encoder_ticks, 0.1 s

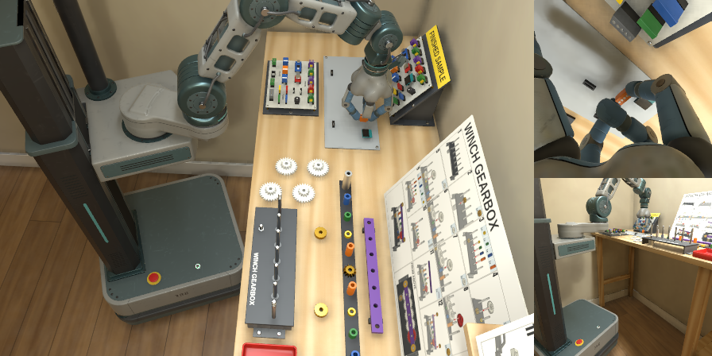R joints 34 -24 26 94 -1 60 105, 605 -165 839, 0 0 -100, -42 -91 -1, 84, tips 0 -126 136, 18 0 156, 0 -23 110, -18 0 156. Torso joints 478. Base. Camera 114 -912 1725, 17 57 -81, 96 -29 -1
2436,1777,2339,3116,2042,2735,3243,84,0,-126,136,18,0,156,0,-23,110,-18,0,156,478,0,0,2048

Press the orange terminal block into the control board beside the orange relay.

2430,1781,2313,3103,2041,2774,3240,84,0,-126,136,3,0,148,0,-23,110,-3,0,148,478,0,0,2048
